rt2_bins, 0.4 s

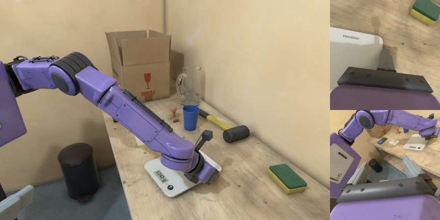R 454 -86 268, -24 92 -29, 95 17 -24, 94. L 721 325 24, 40 57 -72, 82 -57 1, 0. Camera 779 -191 501, -36 82 -44, 92 40 -1

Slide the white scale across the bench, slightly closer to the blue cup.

0 128 129 128 128 128 128 0 89 151 129 128 129 171 255
